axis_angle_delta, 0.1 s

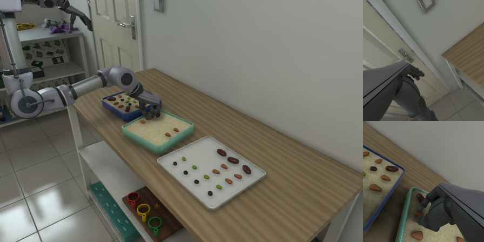R 430 -333 50, 0 0 -100, 99 -13 0, 1, tips 15 34 124, 21 58 126, 5 43 71, -11 40 63, -27 38 57. L 454 443 251, 0 0 -100, -100 0 0, 96, tips 15 12 123, 26 -105 124, 5 -106 125, -16 -106 122, -40 -102 103. Base. Camera -67 -1195 613, 52 68 -51, 80 -60 1

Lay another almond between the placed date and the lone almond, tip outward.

right position: 0.0 0.0 -0.1; gripper: 0.2; thumb: 0.0 -0.1 0.0; index: 0.0 0.1 0.0; middle: 0.0 0.0 0.0; ring: 0.0 0.0 0.1; little: 0.0 -0.1 0.0
left position: 0.0 0.0 0.0
base: 0.0 0.0 0.0
